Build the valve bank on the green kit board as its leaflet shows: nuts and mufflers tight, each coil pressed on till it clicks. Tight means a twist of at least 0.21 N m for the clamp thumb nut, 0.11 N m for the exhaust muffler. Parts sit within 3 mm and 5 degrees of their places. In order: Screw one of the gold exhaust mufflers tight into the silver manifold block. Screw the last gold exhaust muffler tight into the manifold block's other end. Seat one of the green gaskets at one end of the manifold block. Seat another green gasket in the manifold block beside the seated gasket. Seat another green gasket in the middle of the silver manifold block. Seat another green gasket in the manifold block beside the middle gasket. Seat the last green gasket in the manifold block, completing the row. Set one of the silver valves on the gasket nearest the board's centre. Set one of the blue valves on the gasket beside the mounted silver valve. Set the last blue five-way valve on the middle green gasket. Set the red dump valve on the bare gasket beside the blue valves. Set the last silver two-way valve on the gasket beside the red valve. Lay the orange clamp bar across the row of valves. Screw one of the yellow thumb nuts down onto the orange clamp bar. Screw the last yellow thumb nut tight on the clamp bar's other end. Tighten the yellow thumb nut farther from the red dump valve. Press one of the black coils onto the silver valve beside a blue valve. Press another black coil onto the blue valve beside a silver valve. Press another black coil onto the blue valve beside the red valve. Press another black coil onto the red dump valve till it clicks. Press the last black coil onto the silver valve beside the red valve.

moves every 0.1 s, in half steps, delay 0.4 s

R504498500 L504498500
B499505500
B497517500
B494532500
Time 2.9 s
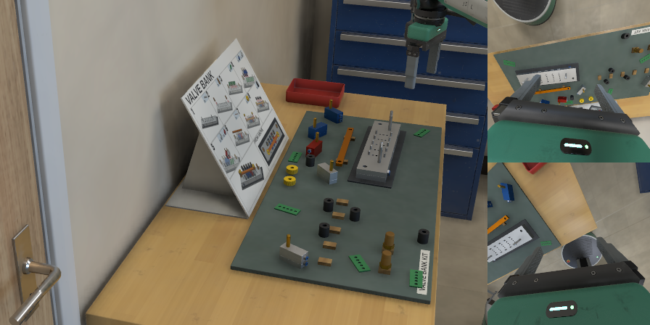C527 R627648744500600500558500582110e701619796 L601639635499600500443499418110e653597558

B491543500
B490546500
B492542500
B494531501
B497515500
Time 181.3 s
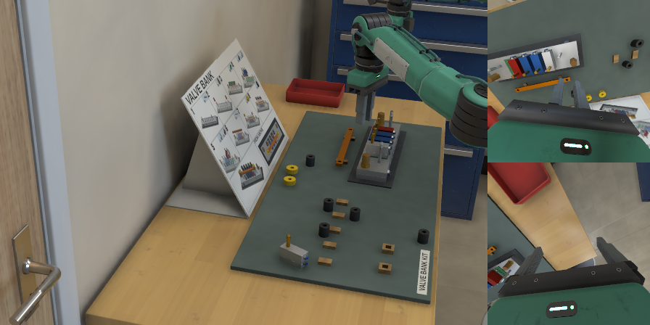C527 R613673763500600500558500582110e703625788 L573670644500600500438500422020e614628560

L449516387499554502500
L449516387499556502500
L449514387499556502500
L449514387499556502500
L449516387499556502500
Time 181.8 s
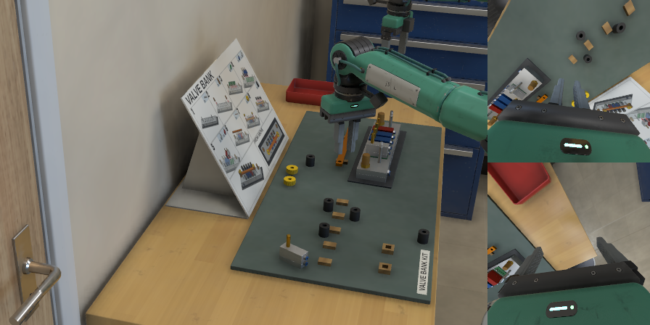C527 R613673763500600500558500582110e703625788 L558675611501600501406501466020e624629546

L447516386499556502500
L447516386499556502500
L448514388499554502500e479498521
L455516404499548502500e473498528
L464516425498540503500
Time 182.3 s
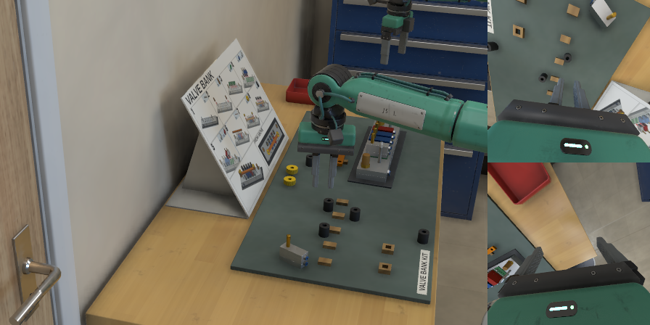C527 R613673763500600500558500582110e703625788 L544680580501600500401501517020e628630542

L477516451498526503500
L489514478499512502500
L497508496
hold
L503498502
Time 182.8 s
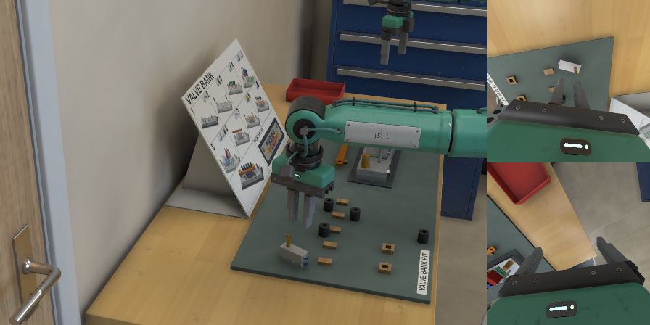C527 R613673763500600500558500582110e703625788 L531685552501600501419500558020e624630546

L503498502
hold
hold
hold
hold
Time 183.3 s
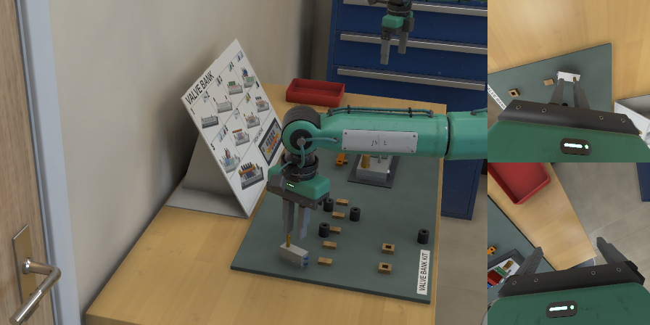C527 R613673764500600500558500582110e703625788 L530688549500600500422500562020e623631548

L503496502
hold
L503496502
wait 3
L504498500500500500540
L504498500500500500540
L503498502500500500540
L502496501
hold
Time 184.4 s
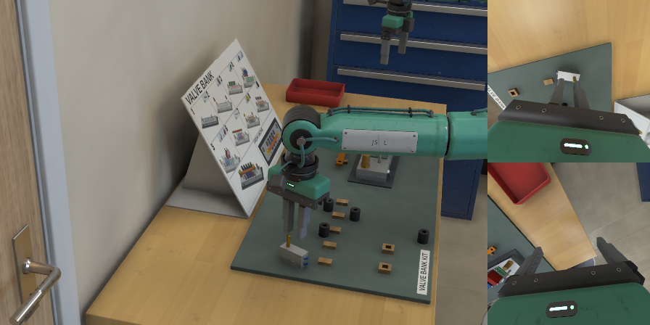C527 R613673763500600500558500582110e703625788 L530688550500600500422500562020e623631548

hold
L504500500
L506508501
L507522499
L505536498
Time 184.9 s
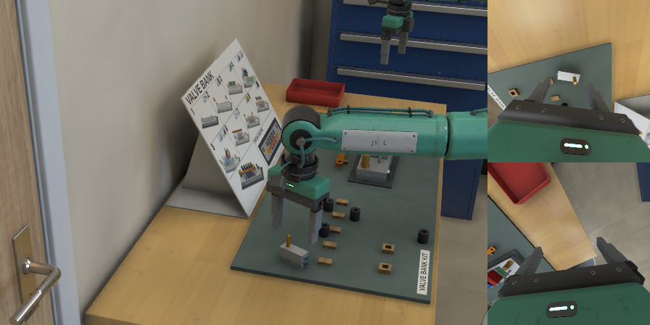C527 R613673764500600500558500582110e703625788 L530688550500600500422500562072e623631548

L504544500
L503546502
L504538500
L504526500
L504514500500500500500
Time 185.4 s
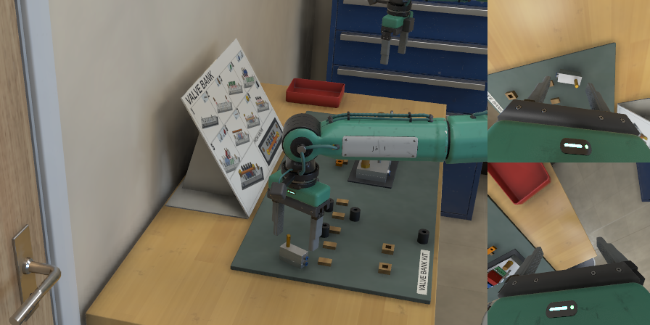C527 R613673764500600500558500582110e703625788 L530693549500600500422500562072e623632548

hold
hold
hold
L502496501500500500460
L502496501500500500460
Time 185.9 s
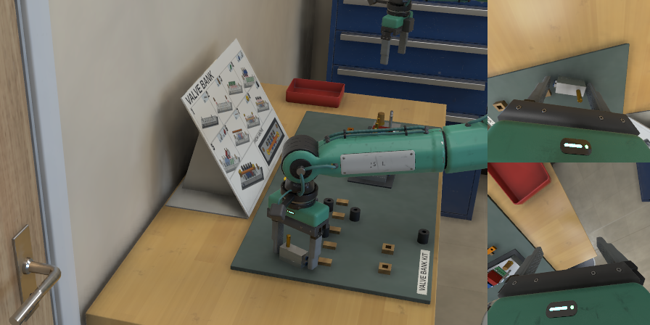C527 R613673763500600500558500582110e703625788 L530702549500600500422500562072e623635548

L503496502500500500460
L504496500500500500490
L504492500500500500490
L503484499500498500490
L502470501
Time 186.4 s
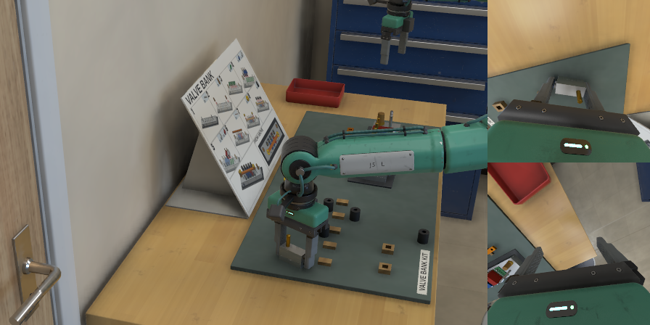C527 R613673764500600500558500582110e703625788 L530703550501600500422501562058e623635549

L502456501
L504458500
hold
hold
L502498501
hold
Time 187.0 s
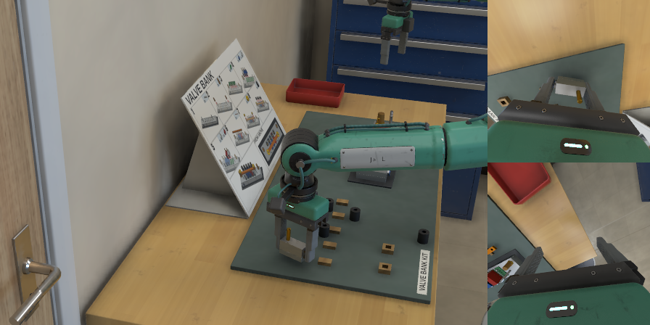C527 R613673763500600500558500582110e703625788 L530698549501600500421501562058e623634548

L508492511
L515488527
L528482552500496500500
L545476583500494500500
L556474605500492500500
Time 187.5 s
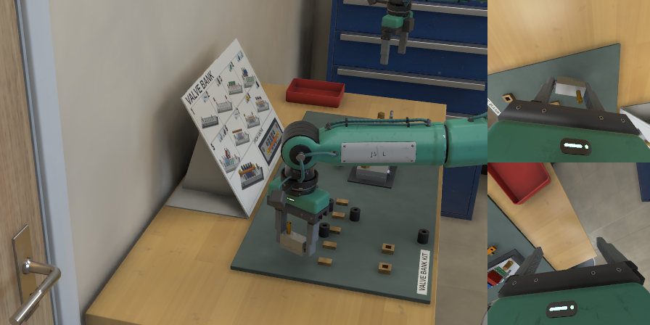C527 R613673763500600500558500582110e703625788 L530695549501600500421501562058e623633548

L560472614502490501500
L559472616503490499500e504492493
L558474613501492498500e495492502
L557474615501492498500e488494509
L559474616501490498500
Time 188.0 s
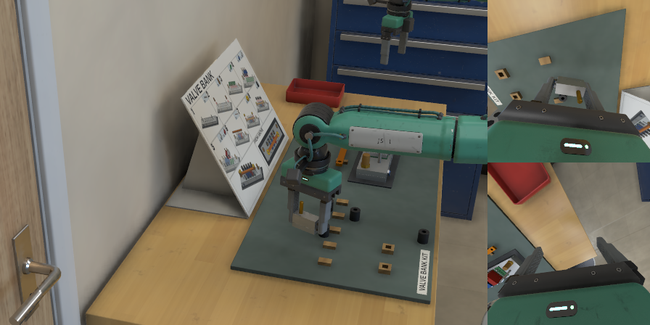C527 R613673763500600500558500582110e703625788 L538691566500600499419501559058e628632542

L559472616500490500500
L560472614500492500500
L560472614501492498500
L557474615501490498500
L557474615500490500500
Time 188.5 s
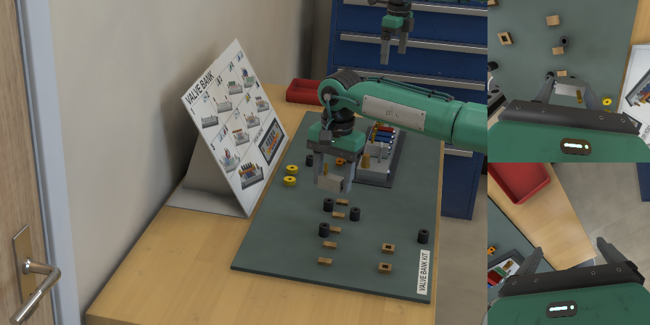C527 R613673764500600500558500582110e703625788 L553685596500600500414500552058e628630542

L557474615500492500500e457494556
L558472613500492500500e455492564
L558472613500492500500e454492570
L558474613500492500500e454496575
L557474612500492500500e458494584
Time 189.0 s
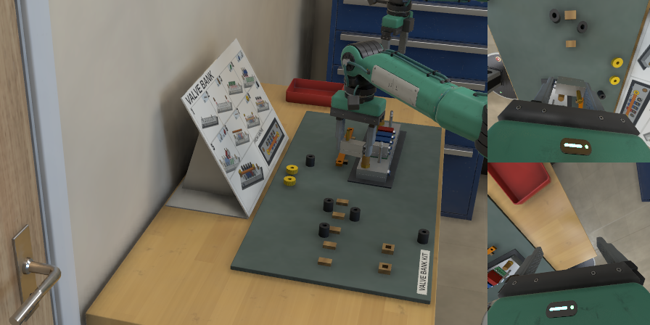C527 R613673764500600500558500582110e703625788 L567679626500600500410500544058e621630551

L557474612500490500500e458494591
L558472613500490500500e462490598
L557488607501492498500e468490594
L552512600500492500500e473506593
L539550574502494501500e483522568
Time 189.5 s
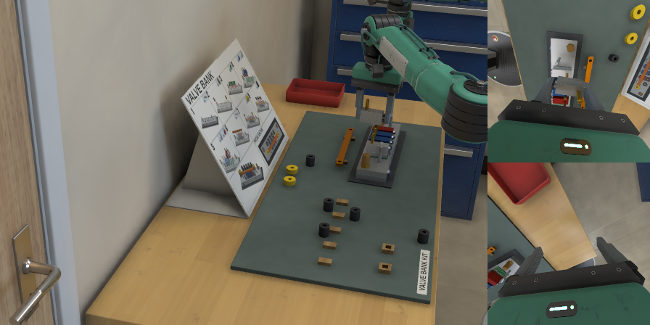C527 R613673764500600500558500582110e703625788 L582672657500600499407500537058e609628569

L521588537502496501500e493536533
L507594508
L504572497
L503540499
L503516499
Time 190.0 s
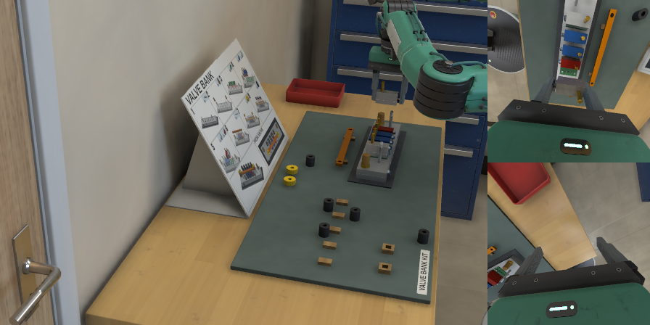C527 R613673764500600500558500582110e703625788 L595674683499600499405500530058e602628592

L502502501
hold
L503498499
hold
hold
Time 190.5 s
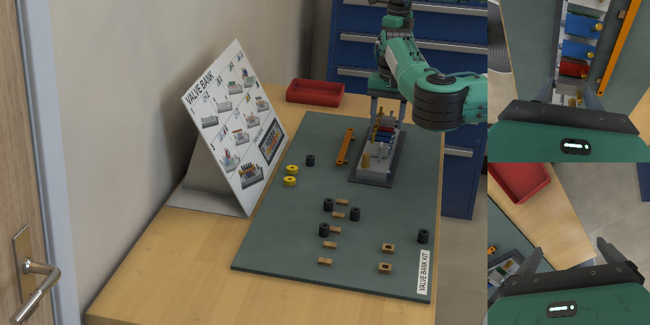C527 R613673763500600500558500582110e703625788 L595690684499600500404500529058e602635592

hold
hold
L501498498
hold
hold
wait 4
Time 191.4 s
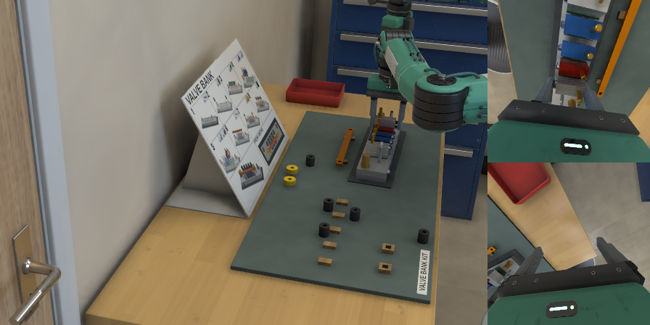C527 R613673764500600500558500582110e703625788 L595691684499600500404500529058e602635592

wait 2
L503500502
L503504502501502498500
L503506502
L503508499
L503512499
L503514499
hold
L502500501
hold
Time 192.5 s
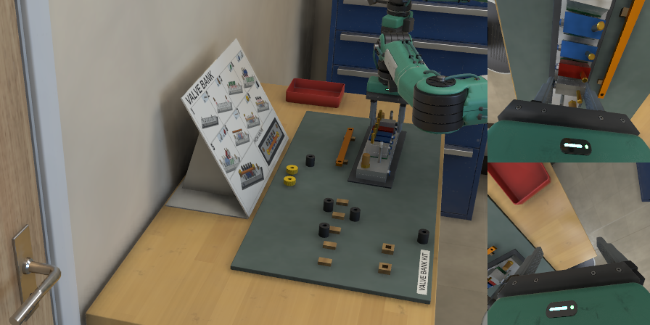C527 R613673764500600500558500582110e703625788 L595693684500600500405500530058e602636592

hold
hold
L502500501500500500514
L502500501500500500512
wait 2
L504488500
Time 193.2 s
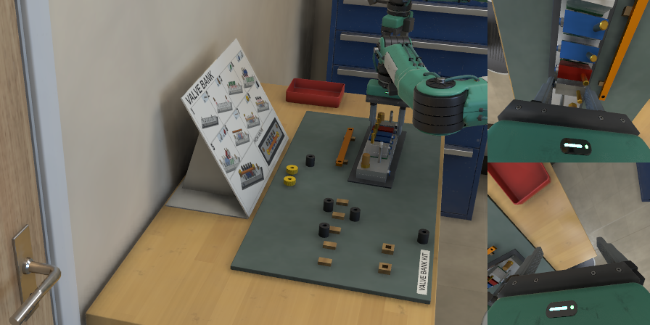C527 R613673764500600500558500582110e703625787 L595695684500600500405500530058e602637592

L503472499
L501448498
L498420499499498502500
L479416497e497460505
L446436490500496500500
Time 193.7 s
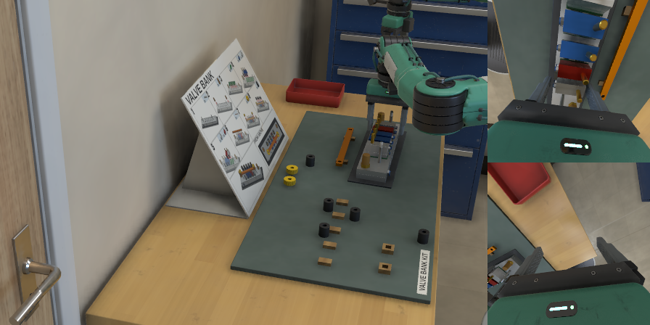C527 R613673763500600500558500582110e703625788 L595694684500600500405500530070e602637592

L416468483
L402494482500496500500
L413524483
L440560489501496503500
L469576494
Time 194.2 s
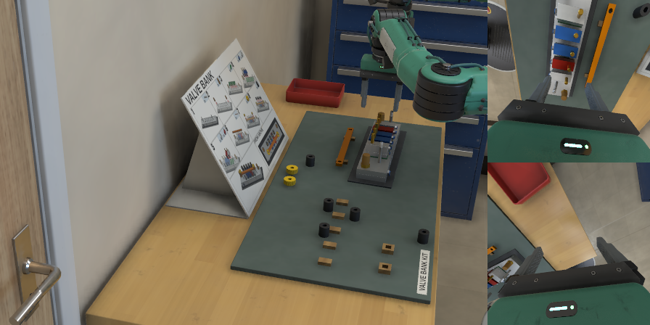C527 R613672764500600500558500582110e703625788 L587677683500600500404500528070e602629592

L490572497
L500552500500500500500
L503530502e500510509
L503510502e500500504
L504502500
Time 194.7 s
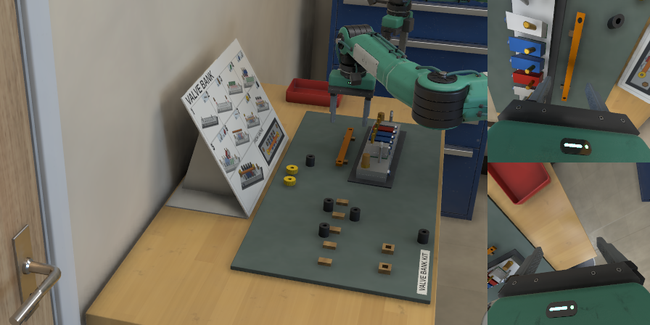C527 R613673764500600500558500582110e703625788 L570687679500600500403500525070e602634592

hold
hold
hold
hold
L502502501499500502460
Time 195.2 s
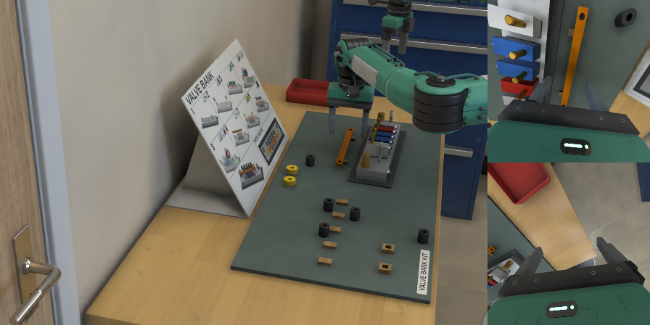C527 R613673764500600500558500582110e703625788 L570695679500600500403500525070e602636592

L502510501501500503500
L502522501
L503528499
L503524499
L502516501
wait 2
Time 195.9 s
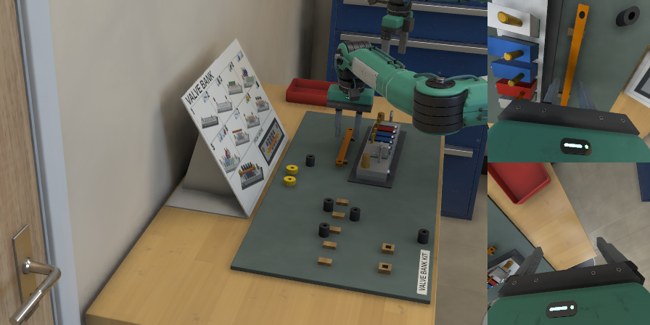C527 R613673764500600500558500582110e703625788 L570697680499600500403499525036e602637592

hold
L503498499499500502470
hold
hold
hold
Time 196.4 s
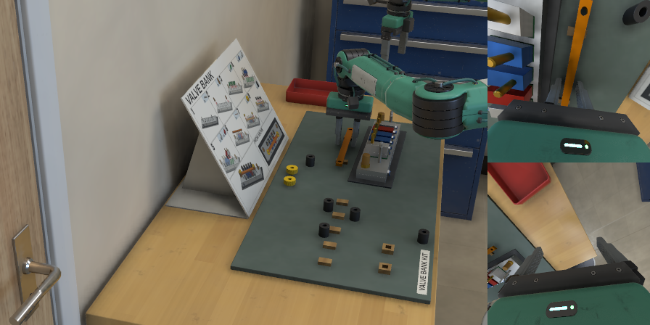C527 R613673764500600500558500582110e703625788 L570702679499600500403499525030e602639592

L503492502
L503486502
L502472501
L503458499
L503458499
L503476499
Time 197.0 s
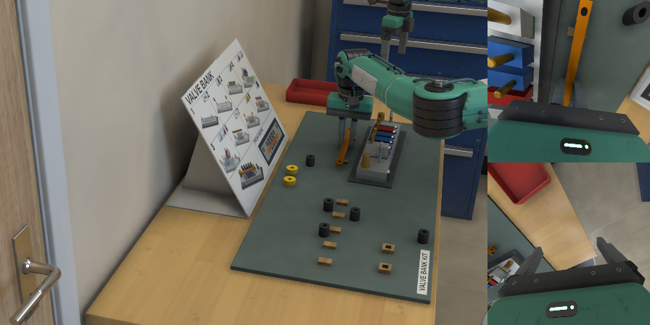C527 R613673764500600500558500582110e703625788 L570702679499600500403499525015e602639592

hold
hold
hold
L503482502
L507462499
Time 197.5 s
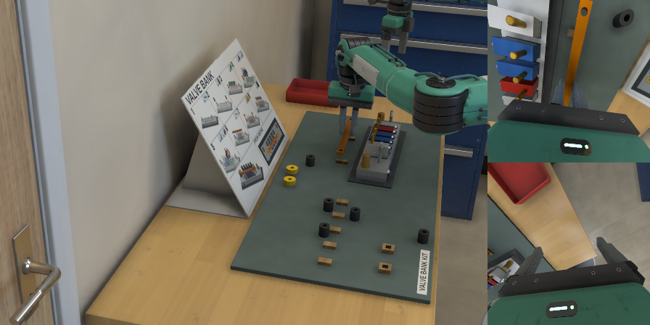C527 R613673763500600500558500582110e703625788 L570694679499600500403499525015e602637592

L524440493500502500500e500474491
L545426486500504500500e503470483
Re495508497 L567432478e504474472
L584448473499504497500e508480465
L587472471
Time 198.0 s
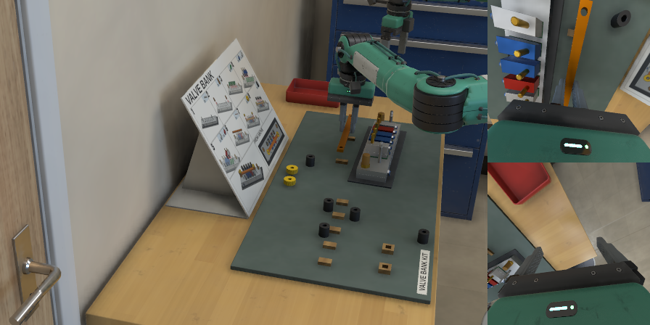C527 R613673763500600500558500582110e703625788 L570692680499600500403499525015e602636592

L581488474499504497500
L553510484
L522524494
L506522501
hold
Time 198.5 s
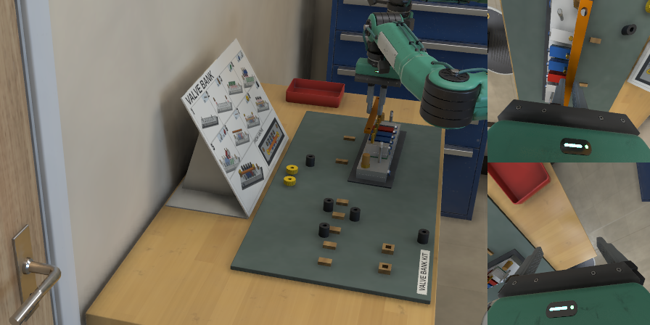C527 R613673764500600500558500582110e703626788 L587677674499600501404499528015e604629583

L502500501
hold
hold
hold
hold
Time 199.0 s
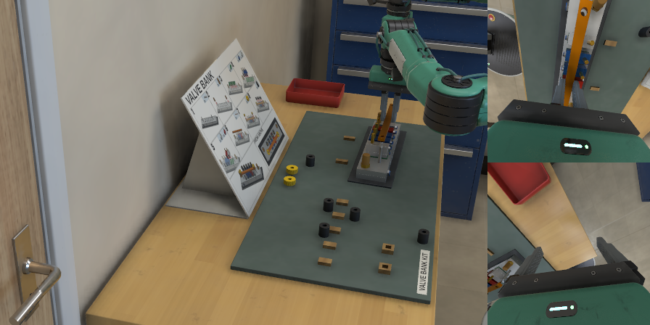C527 R613673764500600500558500582110e703626787 L593681672500600500404500529015e605631580

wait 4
L504500500
L504502500501500498500
L504506500
L503508499
L503508499
L502508501
L503504502
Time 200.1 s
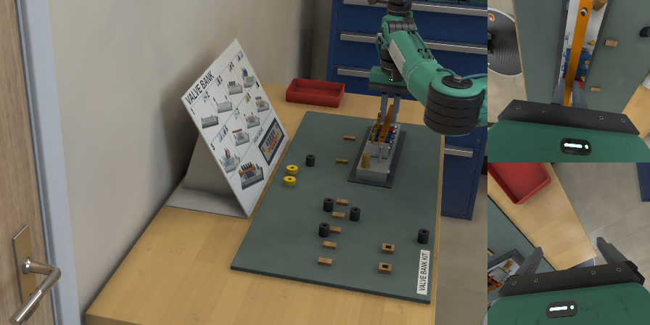C527 R613673764500600500558500582110e703626788 L594681672500600501404500529015e605631580

hold
hold
hold
L503504499
L503512499
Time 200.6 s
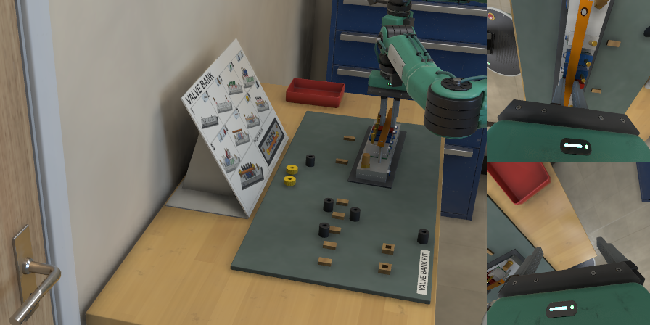C527 R613673763500600500558500582110e703626788 L594684672501600501404501529015e605633580

L503514499
L502512501
L502510501
L504508500
hold
hold
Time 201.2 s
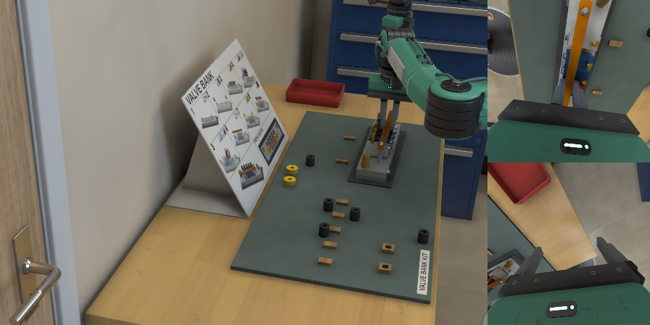C527 R613673763500600500558500582110e703626788 L594686672501600501404500529015e605633580

L503500502500500500514
L502500501500500500513
hold
L503498499
L503496499
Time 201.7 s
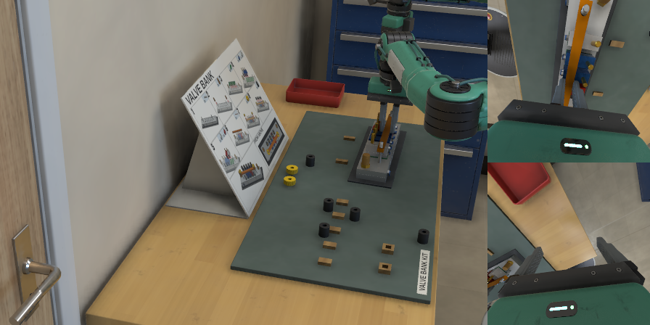C527 R613673764500600500558500582110e703626788 L594688672500600500404500529015e605634580

L503480499
L502456501500498500500
L502420501500490500500e496468507
L495400497500476500500e498462503
L461426480500456500500e502472497
